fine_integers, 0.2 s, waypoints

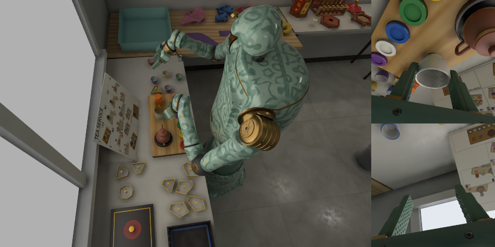R 466 -329 271, 64 0 -77, 0 100 0, 66. L 357 -55 159, 27 -30 -92, 76 65 0, 46. Base. Camera 298 578 1095, -2 -53 -85, -100 -3 4
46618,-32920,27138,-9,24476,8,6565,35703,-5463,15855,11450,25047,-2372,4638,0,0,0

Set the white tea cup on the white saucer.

46621,-32889,27148,-16,24473,18,6565,34580,-10502,13314,12859,24417,-2794,3655,8,16,-5
